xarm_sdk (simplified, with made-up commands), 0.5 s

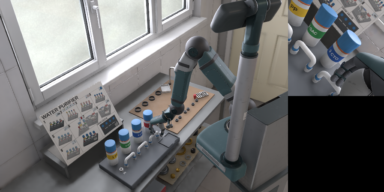R 419 229 103, 0 0 -100, 86 51 0, 32, tips 15 23 124, 21 70 126, 4 70 125. Base. Camera -571 822 1166, 72 -39 -57, -51 -86 -6
arm.set_servo_cartesian([418.8, 228.9, 103.0, -179.8, 0.0, 120.4])
arm.set_gripper_position(282)
arm.move_thumb(15.0, 23.0, 124.5)
arm.move_index(21.3, 69.7, 125.6)
arm.move_middle(4.4, 70.0, 125.1)
base.move(0.0, 0.0, 0.0)

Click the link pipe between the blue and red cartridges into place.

arm.set_servo_cartesian([414.2, 225.5, 80.3, -180.0, 0.0, 120.4])
arm.set_gripper_position(289)
arm.move_thumb(15.0, 23.2, 124.5)
arm.move_index(21.3, 70.4, 125.5)
arm.move_middle(3.9, 70.7, 125.8)
base.move(0.1, 0.0, 0.0)
